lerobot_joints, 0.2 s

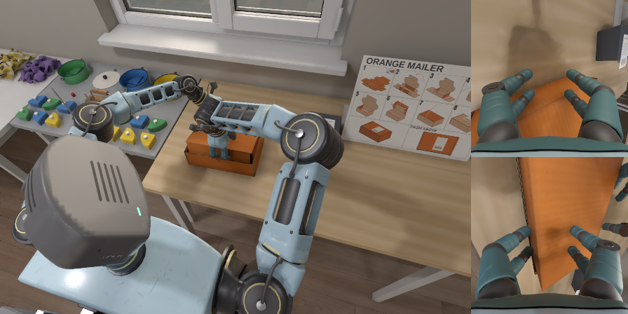R joints 121 12 -119 95 -76 63 -105, 497 -8 112, 26 0 -97, 97 2 26, 57, tips 19 -35 131, 19 38 131, -19 39 131, -19 -35 131. L joints 96 16 -115 52 -41 49 -76, 654 27 77, 20 -57 -80, -13 -82 55, 49, tips 19 33 131, 19 -33 131, -19 -32 131, -19 33 131. Torso joints 613. Base. Camera -9 -245 821, 54 22 -81, 28 -96 -7
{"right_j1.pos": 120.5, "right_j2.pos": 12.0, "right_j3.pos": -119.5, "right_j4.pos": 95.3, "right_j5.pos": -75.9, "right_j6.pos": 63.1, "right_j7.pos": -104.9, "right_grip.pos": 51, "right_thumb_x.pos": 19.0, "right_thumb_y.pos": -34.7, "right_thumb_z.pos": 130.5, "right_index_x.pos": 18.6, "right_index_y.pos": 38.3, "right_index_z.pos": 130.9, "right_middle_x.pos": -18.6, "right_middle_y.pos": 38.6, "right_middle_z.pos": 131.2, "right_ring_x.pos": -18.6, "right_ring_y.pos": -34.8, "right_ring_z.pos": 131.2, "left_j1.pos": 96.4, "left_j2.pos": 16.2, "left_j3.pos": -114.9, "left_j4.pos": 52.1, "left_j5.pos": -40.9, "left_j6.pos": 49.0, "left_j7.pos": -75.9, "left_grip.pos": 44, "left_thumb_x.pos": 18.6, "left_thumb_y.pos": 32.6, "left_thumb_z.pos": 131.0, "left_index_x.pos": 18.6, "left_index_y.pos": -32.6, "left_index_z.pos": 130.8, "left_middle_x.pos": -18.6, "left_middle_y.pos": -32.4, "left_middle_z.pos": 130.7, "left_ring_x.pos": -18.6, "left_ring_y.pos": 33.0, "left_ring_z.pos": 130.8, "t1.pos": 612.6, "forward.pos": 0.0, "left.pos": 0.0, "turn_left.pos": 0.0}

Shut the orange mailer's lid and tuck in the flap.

{"right_j1.pos": 114.4, "right_j2.pos": 10.8, "right_j3.pos": -116.7, "right_j4.pos": 85.5, "right_j5.pos": -66.7, "right_j6.pos": 70.3, "right_j7.pos": -115.6, "right_grip.pos": 45, "right_thumb_x.pos": 19.0, "right_thumb_y.pos": -35.7, "right_thumb_z.pos": 131.5, "right_index_x.pos": 18.6, "right_index_y.pos": 36.3, "right_index_z.pos": 130.9, "right_middle_x.pos": -18.6, "right_middle_y.pos": 35.6, "right_middle_z.pos": 131.2, "right_ring_x.pos": -18.6, "right_ring_y.pos": -35.8, "right_ring_z.pos": 131.2, "left_j1.pos": 96.5, "left_j2.pos": 16.5, "left_j3.pos": -115.0, "left_j4.pos": 52.7, "left_j5.pos": -41.0, "left_j6.pos": 48.5, "left_j7.pos": -75.5, "left_grip.pos": 44, "left_thumb_x.pos": 18.6, "left_thumb_y.pos": 32.1, "left_thumb_z.pos": 130.6, "left_index_x.pos": 18.6, "left_index_y.pos": -32.9, "left_index_z.pos": 130.5, "left_middle_x.pos": -18.6, "left_middle_y.pos": -31.9, "left_middle_z.pos": 130.6, "left_ring_x.pos": -18.6, "left_ring_y.pos": 33.3, "left_ring_z.pos": 130.8, "t1.pos": 612.5, "forward.pos": 0.0, "left.pos": -0.1, "turn_left.pos": 0.0}
